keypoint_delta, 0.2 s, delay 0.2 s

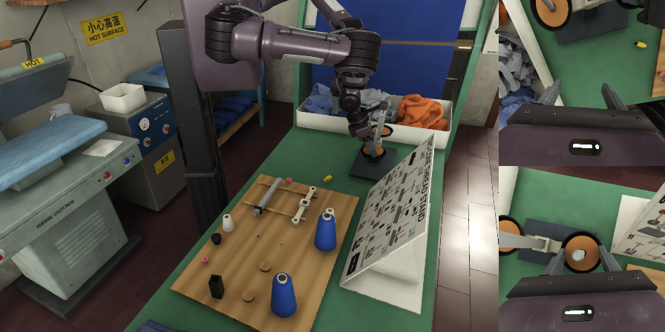R 383 631 965, 44 89 -9, -19 0 -98, 63. L 315 554 1161, 1 100 0, -72 0 -69, 78. Base. Camera 756, -5 57 82, 100 9 0

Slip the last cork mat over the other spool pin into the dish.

R500500500504500515498500485 L500500500 B500500500
